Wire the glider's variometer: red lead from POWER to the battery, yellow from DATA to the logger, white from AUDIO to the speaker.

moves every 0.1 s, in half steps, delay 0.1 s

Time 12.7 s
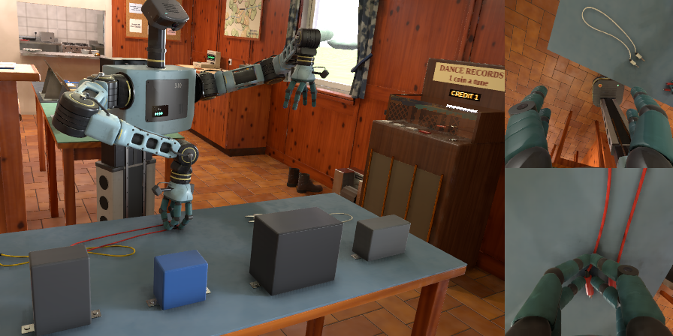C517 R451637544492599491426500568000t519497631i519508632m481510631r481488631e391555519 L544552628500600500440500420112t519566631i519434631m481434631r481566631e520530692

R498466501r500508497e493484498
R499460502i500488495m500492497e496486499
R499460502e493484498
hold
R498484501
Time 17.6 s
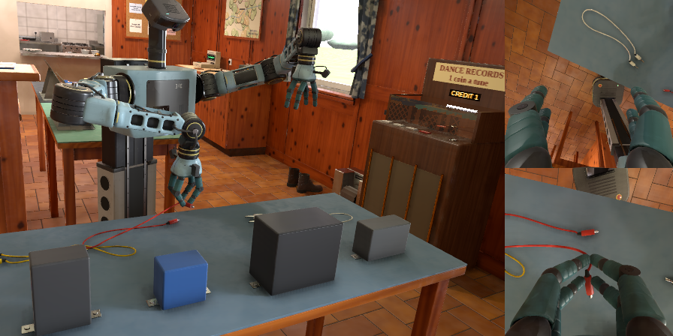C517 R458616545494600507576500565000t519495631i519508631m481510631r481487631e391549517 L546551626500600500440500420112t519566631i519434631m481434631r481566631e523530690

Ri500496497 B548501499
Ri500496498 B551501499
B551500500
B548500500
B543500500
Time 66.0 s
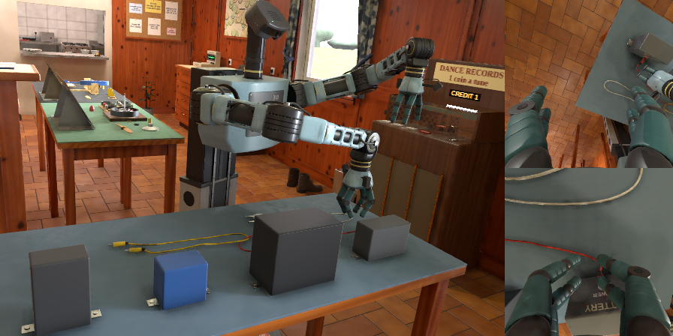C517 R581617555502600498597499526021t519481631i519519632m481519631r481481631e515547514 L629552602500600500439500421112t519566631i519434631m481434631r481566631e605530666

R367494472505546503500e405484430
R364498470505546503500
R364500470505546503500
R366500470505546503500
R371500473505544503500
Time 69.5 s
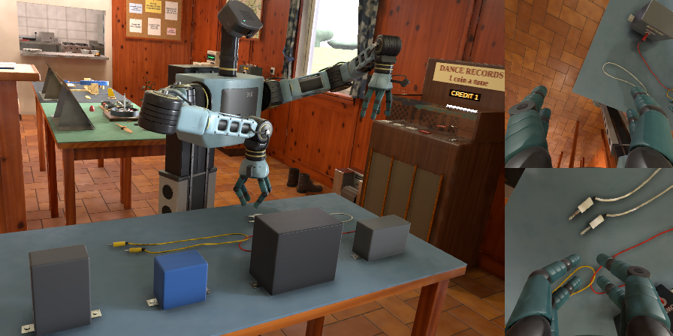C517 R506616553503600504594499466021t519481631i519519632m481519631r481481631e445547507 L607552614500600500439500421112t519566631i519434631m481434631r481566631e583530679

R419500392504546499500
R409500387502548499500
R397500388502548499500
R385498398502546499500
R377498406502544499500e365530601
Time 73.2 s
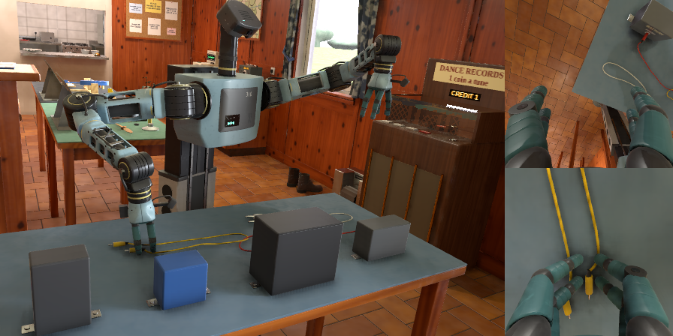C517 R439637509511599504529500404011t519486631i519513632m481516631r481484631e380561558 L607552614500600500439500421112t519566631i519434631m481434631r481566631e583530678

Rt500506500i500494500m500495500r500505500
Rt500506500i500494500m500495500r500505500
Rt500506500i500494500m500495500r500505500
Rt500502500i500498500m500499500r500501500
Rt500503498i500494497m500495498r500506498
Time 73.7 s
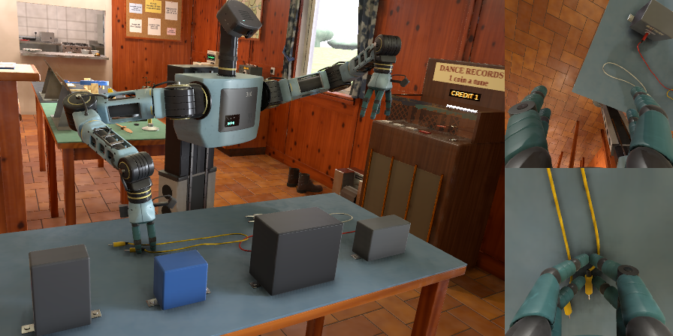C517 R439637509511599504529501404000t519494632i519507632m481512631r481487632e380561558 L607552614500600500439500421112t519566631i519434631m481434631r481566631e583530678

hold
Ri500495497
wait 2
R498496501
R498490501
R498478501
R498466501t500502499i500496498r500505498
R499460502
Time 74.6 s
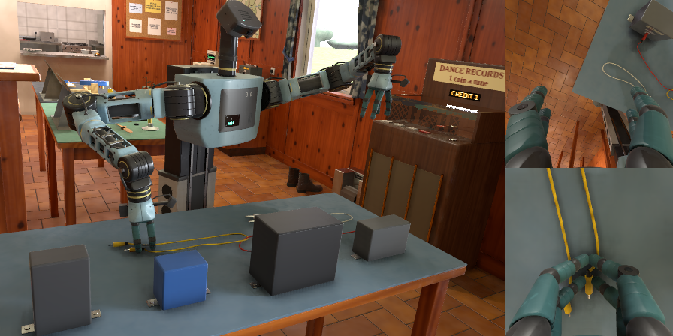C517 R439636508511599504529500404000t519494631i519506631m481511631r481488631e380560559 L607552614500600500439500421112t519566631i519434631m481434631r481566631e583530678

R499460502
R501472502t500502499
hold
hold
hold
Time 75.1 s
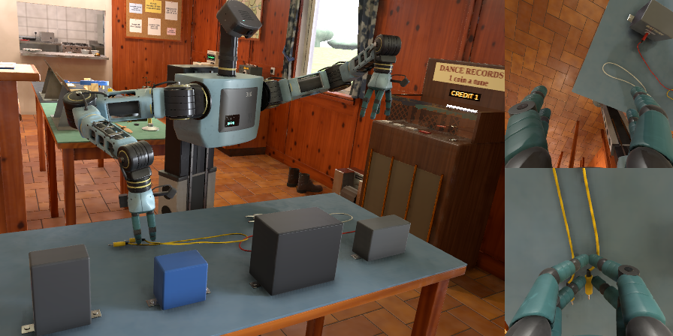C517 R439629509512599504529500404000t519493631i519506631m481511631r481488631e380559560 L607552614500600500439500421112t519566631i519434631m481434631r481566631e583530678

R499498502
hold
R504494501498494499500t500501499
R516486499498484499500i500497498
R535474498495472497500e506502477
R552462500493458498500e509504466
R568452499491446496500e514504454
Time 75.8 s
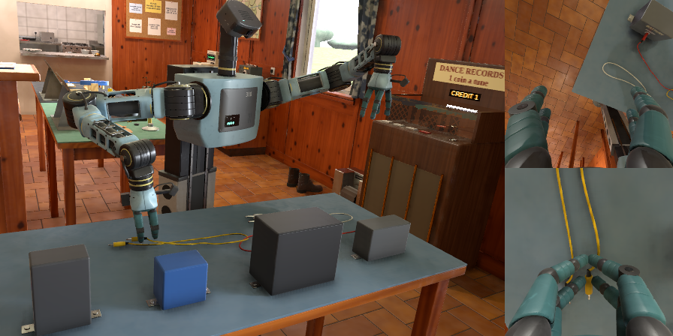C517 R441628508512599504535499406000t519493630i519506630m481511631r481488631e380559559 L607552614500600500439500421112t519566631i519434631m481434631r481566631e583530678

R581444500488436495500e517502445
R589440499488432493500
R594438500489428491500
R598438499490426488500
R598440499490426488500t500502499
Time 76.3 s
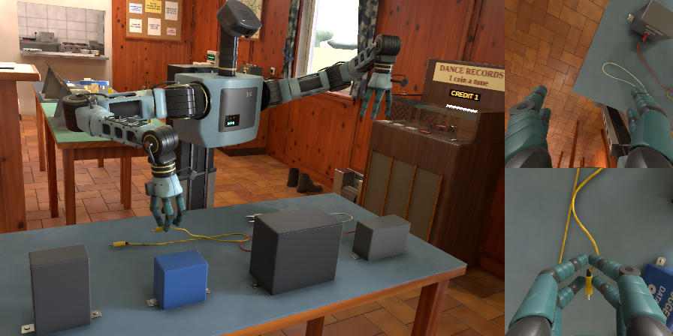C517 R456617508514599502569491428000t519493630i519506630m481511631r481488631e384559548 L607552614500600500439500421112t519566631i519434631m481434631r481566631e583530678

R598440499492426486500i500496499
R598440499494426485500
R598440499496426485500t500502500
R597440497496426485500
R598442495497426484500
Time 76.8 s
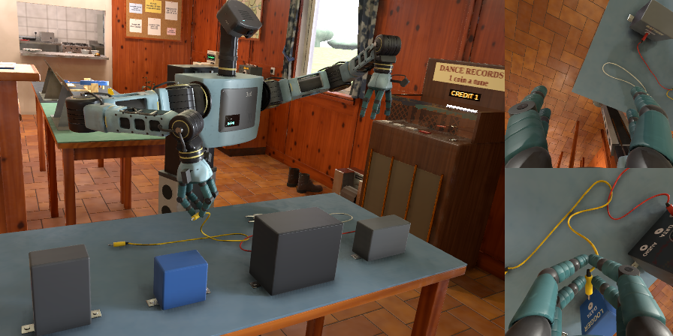C517 R476606508521598506594482472000t519493630i519506631m481511631r481488631e393556533 L607552614500600500439500421112t519566631i519434631m481434631r481566631e583530678

R598442493499426484500t500502499
R597446482499426484500
R594452467501428483500
R587464448503428482500
R577478428504428484500e605468447
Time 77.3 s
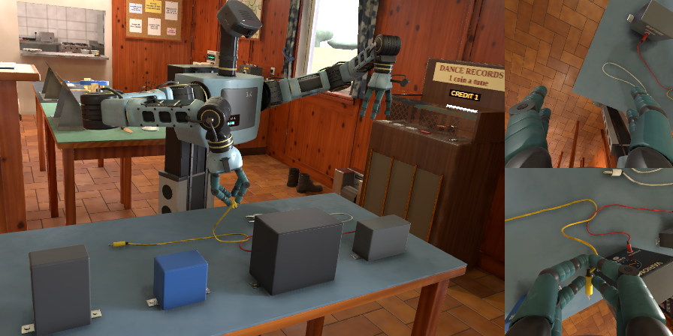C517 R495595505525595517594472521000t519493630i519506631m481511631r481488631e409550518 L607552614500600500439500421112t519566631i519434631m481434631r481566631e583530678

R564490417504434486500e606468455
R553500416503446489500
R540508428502464491500
R528516446
R517522464
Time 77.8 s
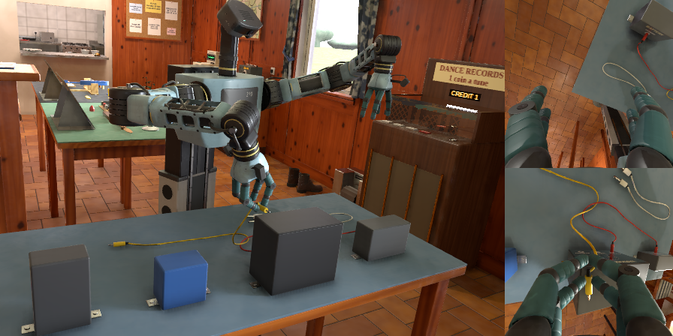C517 R508592490523592531575463555000t519493630i519506631m481511631r481488631e428545510 L607552614500600500439500421112t519566631i519434631m481434631r481566631e583530679

R507522481
R502520493
R499514498
R498510501
hold
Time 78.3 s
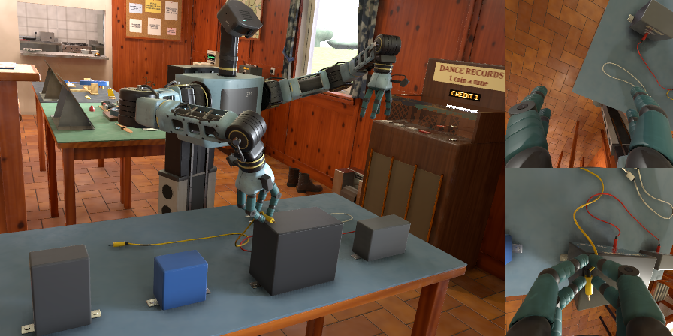C517 R511596486523592532572462558000t519493630i519506631m481511631r481488631e433545509 L607552614500600500439500421112t519566631i519434631m481434631r481566631e583530679

hold
hold
hold
hold
Ri500497498
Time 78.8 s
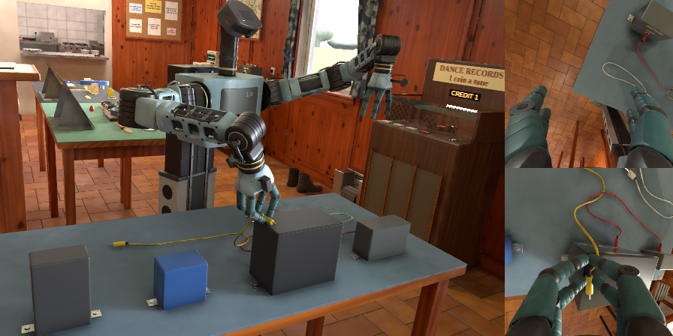C517 R511597486523592531573463558000t519493630i519506631m481512631r481489631e433545509 L607552614500600500439500421112t519566631i519434631m481434631r481566631e583530679

R499500502t500501500i500498499m500496499r500503499
R499498502t500497500i500503500m500499499r500500499
Rt500493500i500508500m500502499r500497500
Rt500492501i500509501m500503500r500496501
hold
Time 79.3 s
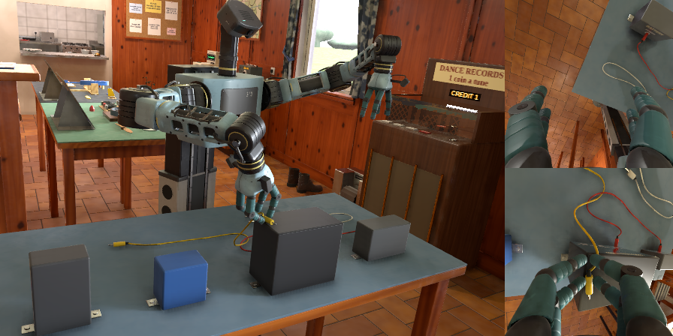C517 R511597486523592531573463558006t519488631i519511631m481513631r481487630e433545509 L607552614500600500439500421112t519566631i519434631m481434631r481566631e583530679

Rt500498500i500503500
Rr500499500
hold
R497500505
R493502512498504499500
R489504518495508497500
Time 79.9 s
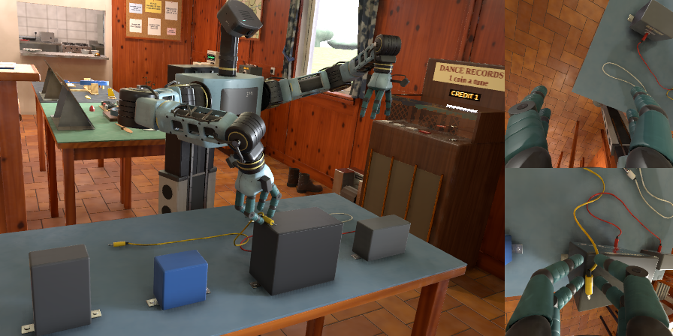C517 R511597486523592531573463558014t519485631i519515631m481515631r481485631e432545509 L607552614500600500439500421112t519566631i519434631m481434631r481566631e583530679

R488504522494510495500
R487504520
hold
hold
hold
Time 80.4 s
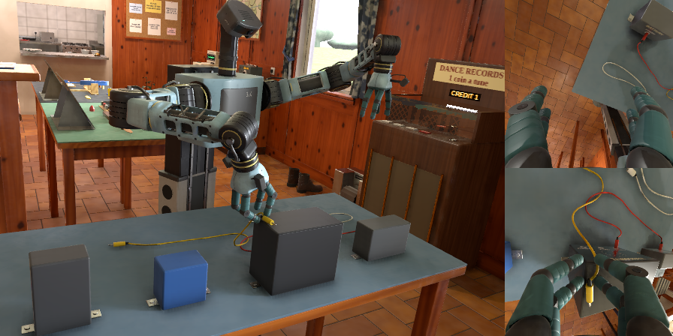C517 R509598489526592528574462555014t519485631i519515631m481515631r481485631e427546510 L607551614500600500439500421112t519566631i519434631m481434631r481566631e583530679

hold
hold
hold
hold
R499498502
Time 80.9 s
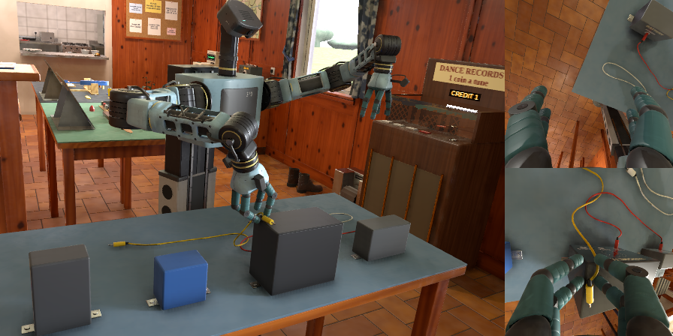C517 R509598489526592528574462555014t519485631i519515631m481515631r481485631e427546510 L607552614500600500439500421112t519566631i519434631m481434631r481566631e583530679

hold
R499498504
hold
hold
R499498502
hold
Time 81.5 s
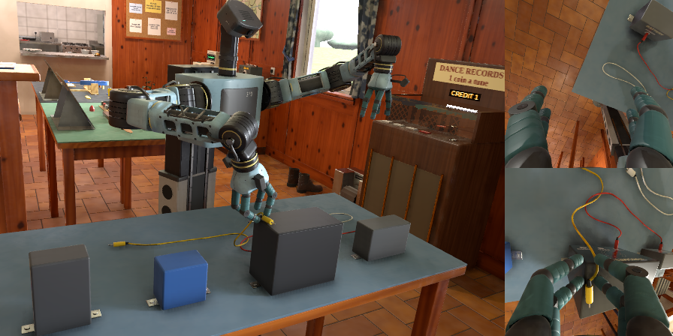C517 R509598489526592528575462555014t519485631i519515631m481515631r481485631e427546510 L607552614500600500439500421112t519566631i519434631m481434631r481566631e583530679

Rt500497500i500502500m500491499r500509499
Rm500485494r500515494
Rm500485494r500515494
Rm500487493r500514493
Rm500486493r500514493
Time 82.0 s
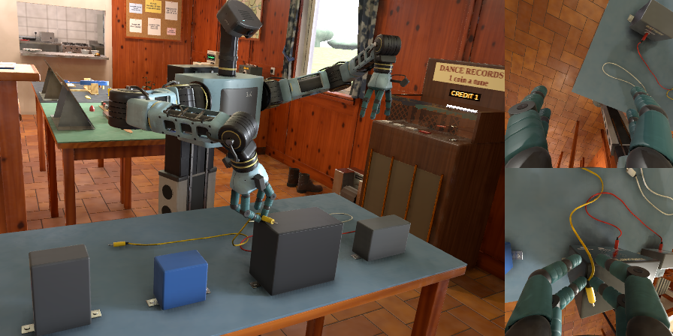C517 R509598489526592528575462555018t519482631i519517631m481508630r481489630e427546510 L607551614500600500439500421112t519566631i519434631m481434631r481566631e583530679

hold
hold
hold
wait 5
R501498504
hold
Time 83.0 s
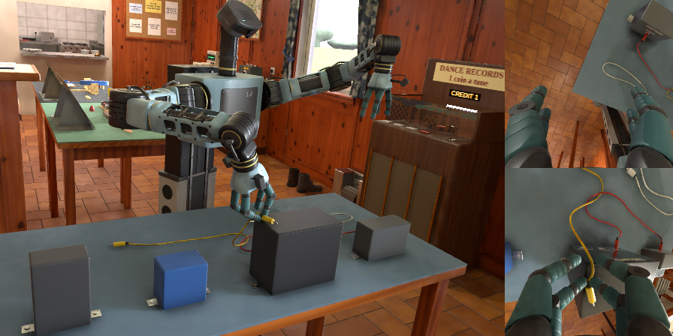C517 R509598489526592528575462555019t519482631i519517631m481508630r481490630e427546510 L607552614500600500439500421112t519566631i519434631m481434631r481566631e583530679

hold
R494488514498502501500
R487478529497504503500
R474474553493508506500
R462480578491512511500
R457494602488516516500
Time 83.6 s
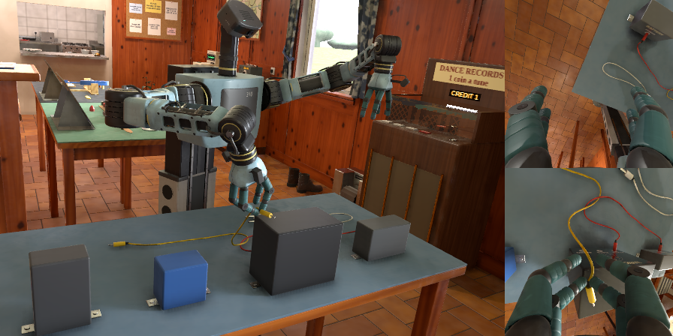C517 R507595494525594525577465554019t519482631i519517631m481508630r481490630e424546511 L607552614500600500439500421112t519566631i519434631m481434631r481566631e583530679

R462512615487518518500
R491538613485520521500
R521564602485522521500
R552584585488522522500e575486470
R568594570488522522500
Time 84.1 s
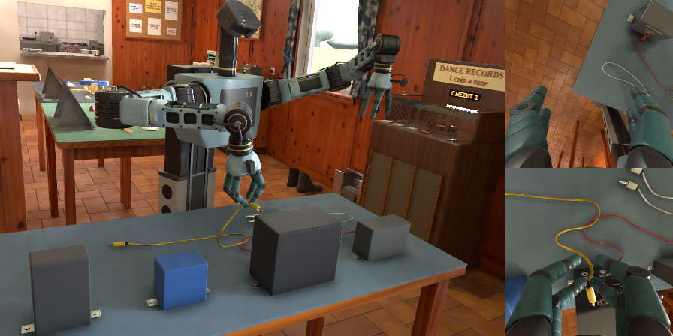C517 R503601514515598512587481546019t519482631i519517631m481508630r481490630e417548514 L607551614500600500439500421112t519566631i519434631m481434631r481566631e583530678

R576600555488520522500
R572604542487520520500
R561600524490518517500
R546592508491516513500
R531574493
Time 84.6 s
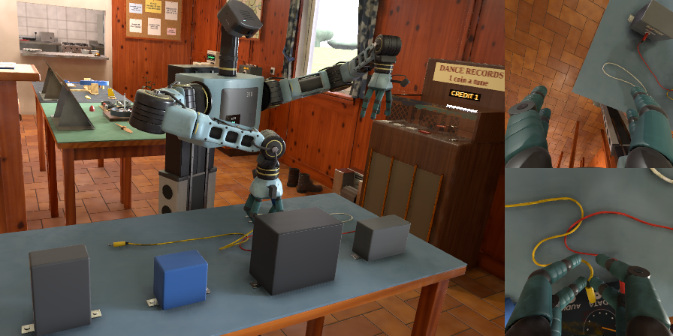C517 R517621522501600504594498534019t519482631i519517631m481508630r481490630e441547508 L607552614500600500439500421112t519566631i519434631m481434631r481566631e583530679

R517554487497506503500
R509532489
hold
hold
hold
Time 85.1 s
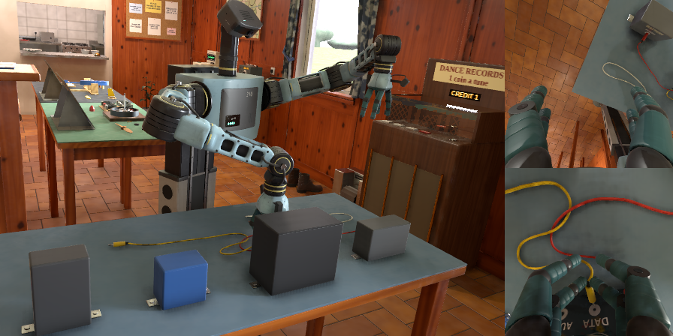C517 R520630521499600502595500531019t519482631i519517631m481508630r481490630e449550507 L607552614500600500439500421112t519566631i519434631m481434631r481566631e583530679

R498500501
hold
hold
hold
R496500499e502492501
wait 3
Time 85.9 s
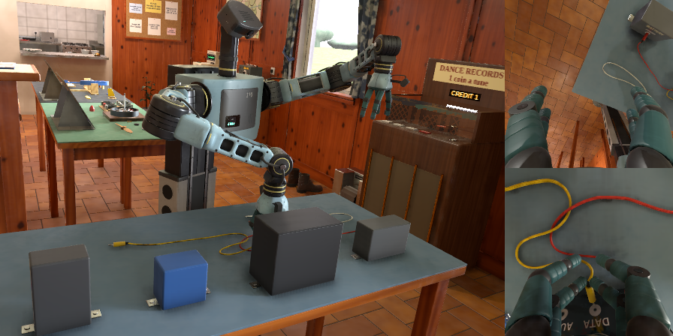C517 R520630520499600502595500531019t519482631i519517631m481508630r481490630e449549507 L607552614500600500439500421112t519566631i519434631m481434631r481566631e583531678

hold
hold
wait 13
R502498499498500499500
R503498497495500497500
R505498494
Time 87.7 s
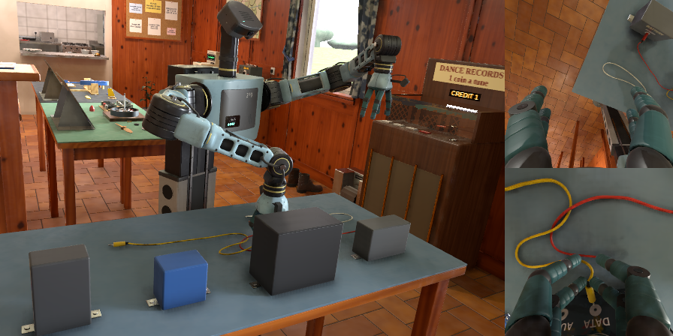C517 R520630520499600502595500531019t519482631i519517631m481508630r481490630e449549507 L607552614500600500439500421112t519566631i519434631m481434631r481566631e583531678

R504498493
R502500493498500499500
R502500493
R503500495
R503498495
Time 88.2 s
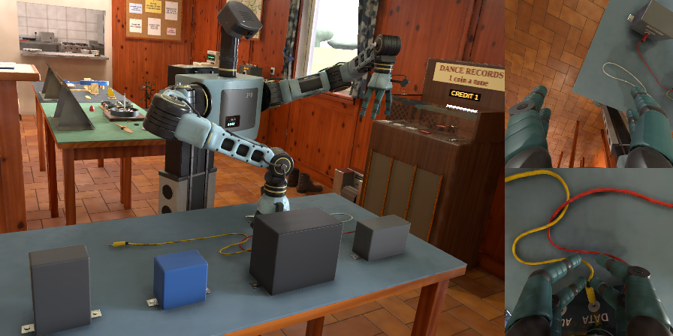C517 R521630519500600500595500531019t519482631i519517631m481508630r481490630e450549507 L607552614500600500439500421112t519566631i519434631m481434631r481566631e583531678

R501498496
hold
hold
hold
R501500496498500499500
R504500493
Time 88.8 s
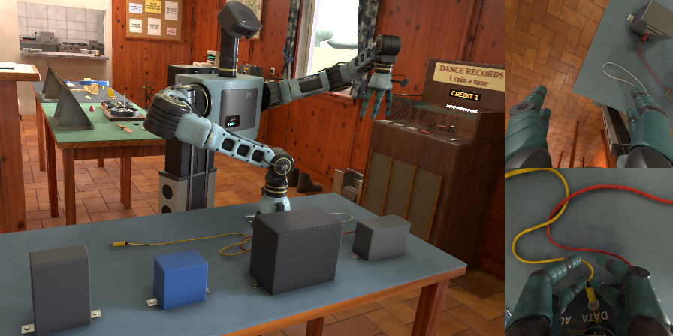C517 R521630518500600499595500531019t519482631i519517631m481508630r481490630e450549507 L607552614500600500439500421112t519566631i519434631m481434631r481566631e583531678

R507500488
R506500486498500499500
R508498483
R508500485
R510498483
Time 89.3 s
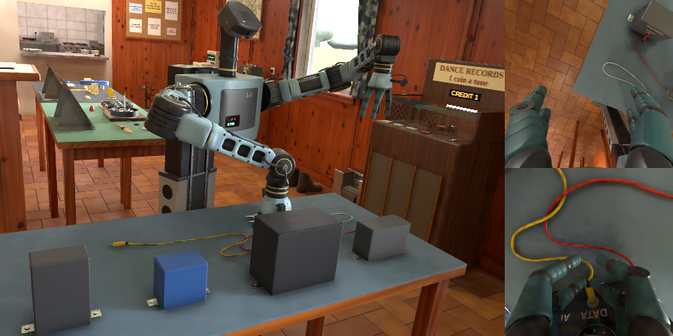C517 R522630516501600498595500531019t519482631i519517631m481508629r481490630e451549507 L607552614500600500439500421112t519566631i519434631m481434631r481566631e583531678

R509498481
R507500481
hold
R503500489
R503498489
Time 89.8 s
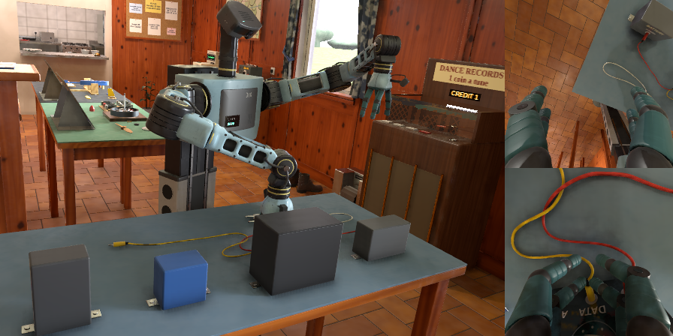C517 R523630515501600498595500531019t519482631i519517631m481507629r481489630e451549507 L607552615500600500439500421112t519566631i519434631m481434631r481566631e583531678

hold
hold
R500498494
R499498498
R496498501
R495498504
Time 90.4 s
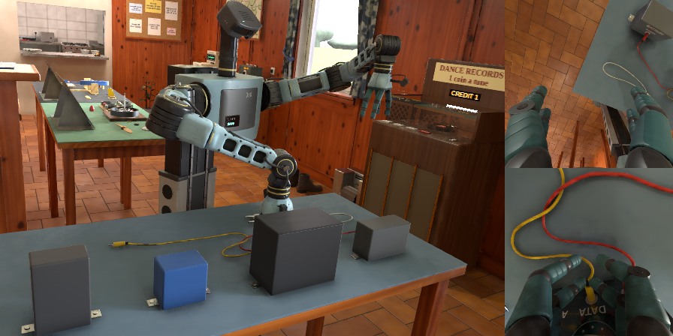C517 R523630515501600498595500531019t519482631i519517631m481507629r481489630e451549507 L607552614500600500439500421112t519566631i519434631m481434631r481566631e583531678

R495498504
R495498506
hold
hold
hold
R499498502t500499500i500502500m500514502r500490501
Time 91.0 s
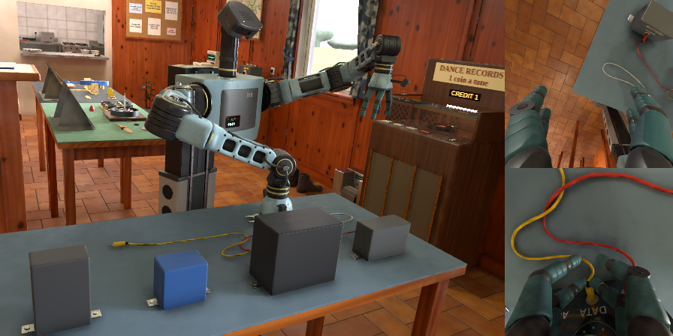C517 R523630515501600498595500531019t519482631i519517631m481507629r481489630e450549507 L607552614500600500439500421112t519566631i519434631m481434631r481566631e583531678

R498500501m500516502r500488502
Rm500517502r500487502
R500500500m500507501r500495501
Rm500499500r500501500
R498496501
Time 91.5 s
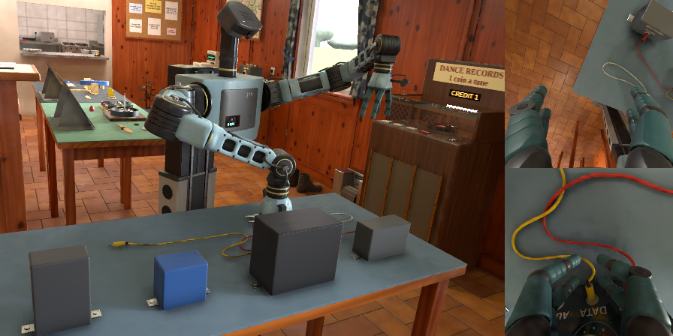C517 R523630515501600498595500531021t519481631i519519631m481522631r481479631e451549507 L607552614500600500439500421112t519566631i519434631m481434631r481566631e583531678

R494478508
R487458514500502500500m500498500
R472436518502516499500
R449426519502532501500
R418436513504552501500
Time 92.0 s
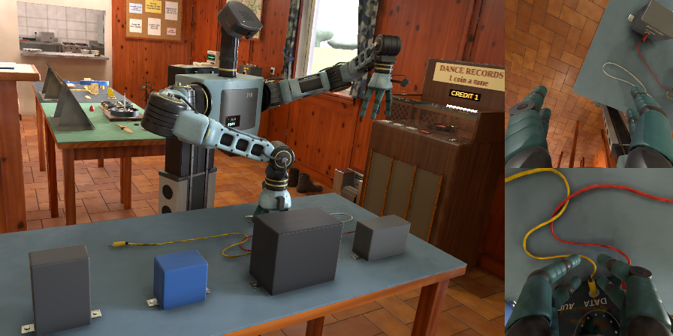C517 R521624517501600498596499527022t519481631i519519631m481519631r481481631e448548507 L607552614500600500439500421112t519566631i519434631m481434631r481566631e583531678

R389454505507568502500e387498514
R367476495509578502500e366510526
R357490489511582501500
R352498486510582499500
R354500486510582499500
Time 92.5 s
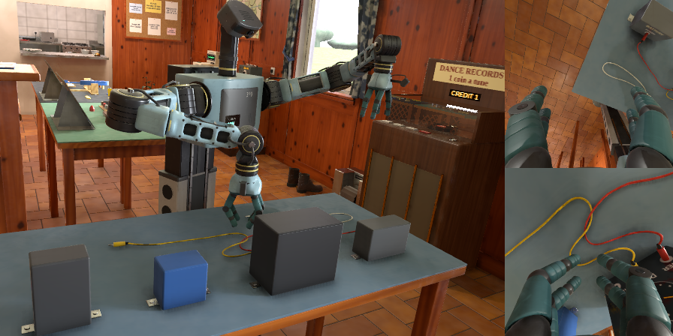C517 R499617517502600502598499481022t519481631i519519631m481519631r481481631e425548510 L607552614500600500439500421112t519566631i519434631m481434631r481566631e583530679

R354500486508584500500
R353500488508584498500
R353500488508584498500e373548630
R353500488507582496500
R359500489505580496500
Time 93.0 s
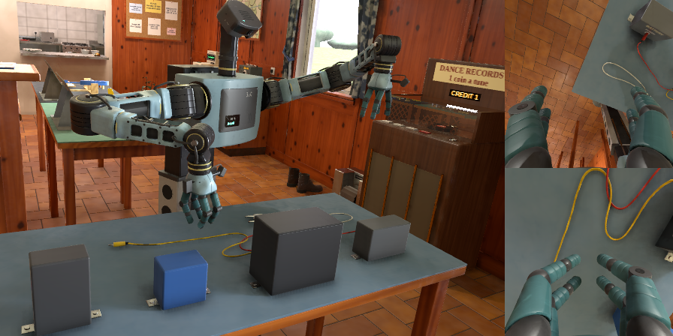C517 R471616513507600506573499432022t519481631i519519631m481519631r481481631e396556529 L607552614500600500439500421112t519566631i519434631m481434631r481566631e583530678

R368502490505572496500
R385500491504552499500
R404500492e469510586
R434500496e483508555
hold
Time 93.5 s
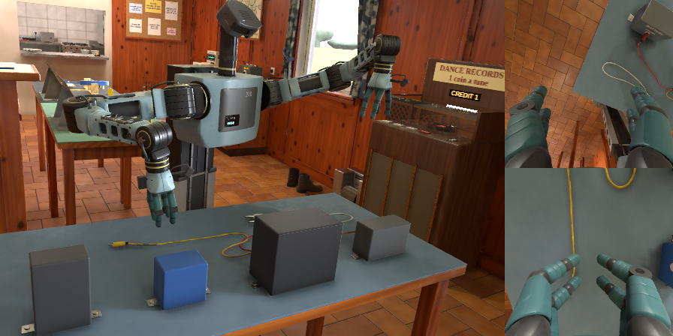C517 R447616511512599505542500409022t519481631i519519631m481519631r481481631e381562557 L607552614500600500439500421112t519566631i519434631m481434631r481566631e583530678

R485500500501502502500
hold
hold
hold
B496499500
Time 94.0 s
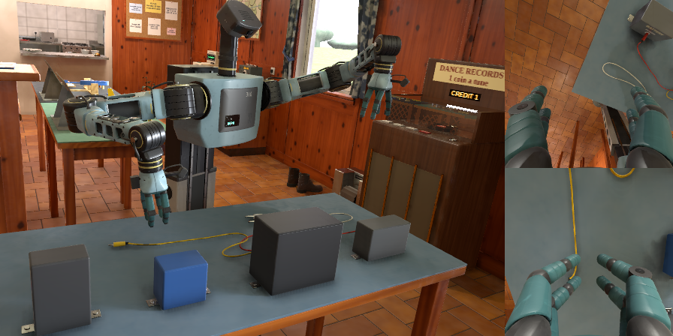C517 R445617510511599505541500409022t519481631i519519631m481519631r481481631e381562558 L607552614500600500439500421112t519566631i519434631m481434631r481566631e583530678

B484495500
B469490500
R489498505 B459487500
B459487500
B468490500
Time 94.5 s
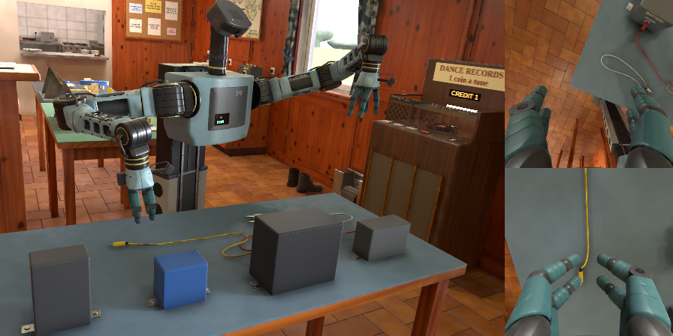C517 R433616515511599505541500409022t519481631i519519631m481519631r481481631e370562562 L594551619500600500439500421112t519566631i519434631m481434631r481566631e573530683

hold
hold
hold
hold
hold
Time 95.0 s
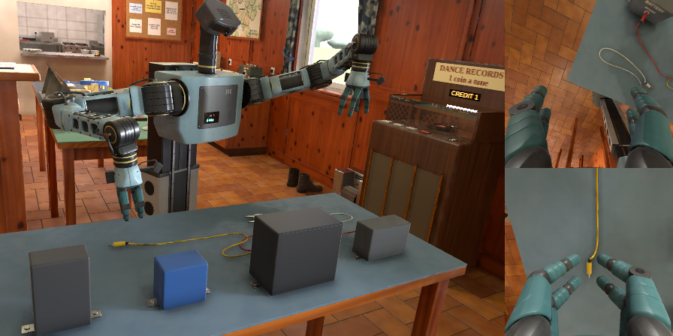C517 R428617517511599505542501409022t519481631i519519631m481519631r481481631e363562564 L590552620499600500439500421112t519566631i519434631m481434631r481566631e565530685

hold
hold
hold
hold
hold
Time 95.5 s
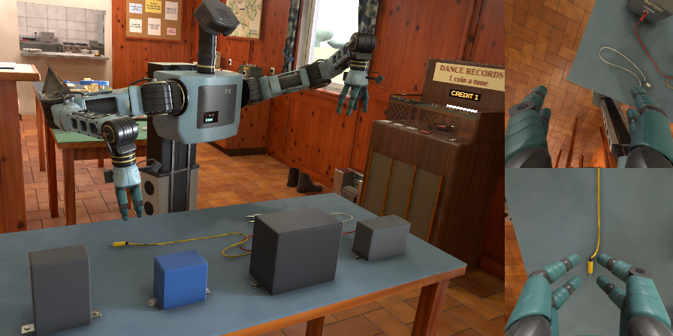C517 R427617517511599505541500409022t519481631i519519631m481519631r481481631e363562564 L589552621500600500439500421112t519566631i519434631m481434631r481566631e565530685

hold
hold
hold
hold
R501512502
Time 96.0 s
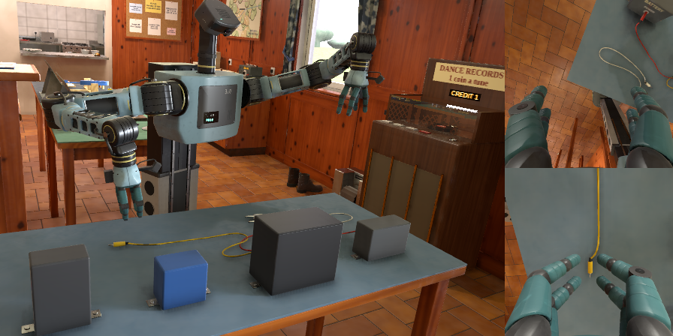C517 R427616517511599505541500409022t519481631i519519631m481519631r481481631e363562564 L589551621500600500439500421112t519566631i519434631m481434631r481566631e565530685

R501528502
R499544502
R499552502
R499548502
R501538502e503506495
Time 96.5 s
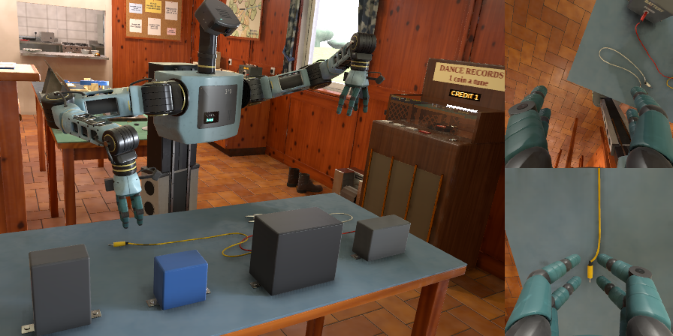C517 R427624517511599506541500409022t519481631i519519631m481519631r481481631e363561563 L589552621500600500439500421112t519566631i519434631m481434631r481566631e565530685

R501524502
hold
hold
hold
hold
hold
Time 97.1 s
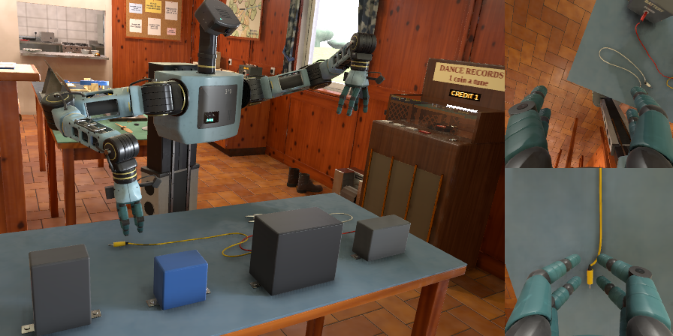C517 R427627517511599505541500409022t519481631i519519631m481519631r481481631e363562563 L589552621500600500439500421112t519566631i519434631m481434631r481566631e565530685

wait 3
R496508499
R493520496
R490532495500502500500
R492538494
R493538496
R496534499
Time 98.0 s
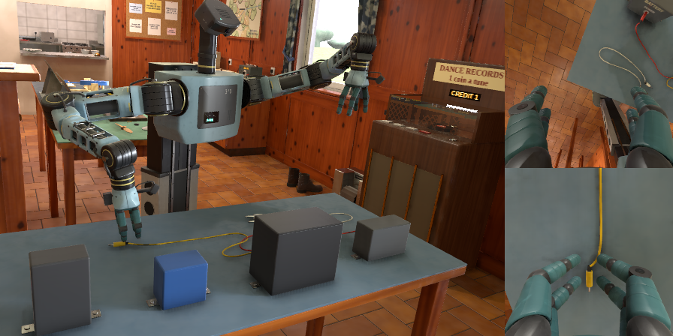C517 R426632516511599506541500409022t519481631i519519631m481519631r481481631e363562563 L589552621500600500439500421112t519566631i519434631m481434631r481566631e565530685

R496526501
R499518502
hold
hold
hold
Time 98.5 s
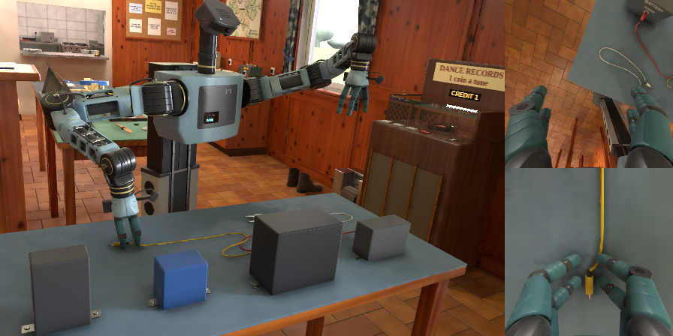C517 R426637516511599505541500409022t519481631i519519631m481519631r481481631e364562561 L589552621500600500439500421112t519566631i519434631m481434631r481566631e565530685

Rt500504500i500495500m500495500r500505500
hold
Rt500504500m500495500r500505500
Rt500505500i500495500m500495500r500506500
Ri500495500m500495500r500505500
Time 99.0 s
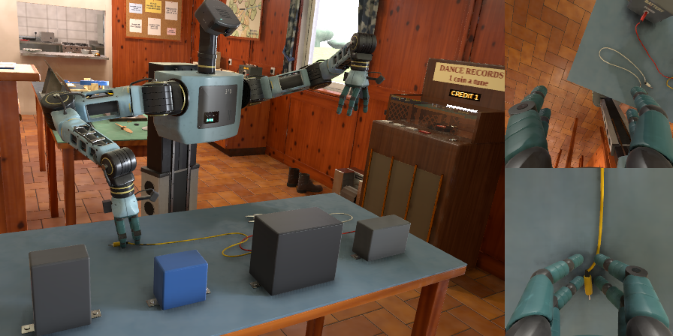C517 R426637516511599505541500409013t519485631i519514631m481515631r481485631e364562561 L589552621500600500439500421112t519566631i519434631m481434631r481566631e565530685

Rt500505500i500495500m500495500r500506500
Rt500505500i500495500m500499500r500501500
Rt500505500i500495500
Rt500505500i500495500
Rt500505500i500495500
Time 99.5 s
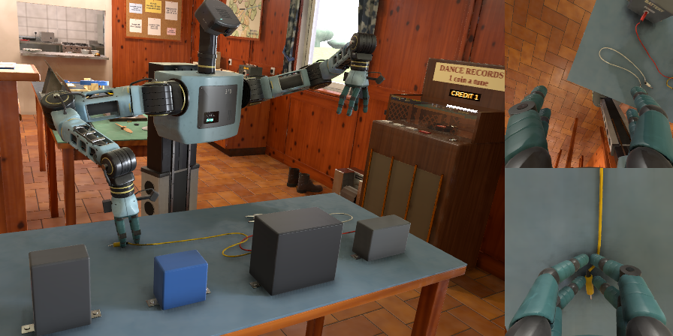C517 R426637516511599505541500409000t519493631i519508631m481512632r481488632e364562561 L589552621500600500439500421112t519566631i519434631m481434631r481566631e565530685

Rt500505500i500494500
Rt500506499i500493499
Rt500503498i500494497m500495498r500505498
Rt500508496i500488494m500489496r500511496
Rt500511494i500483491m500484493r500516493
Rt500511495m500485494
hold
Rr500515494
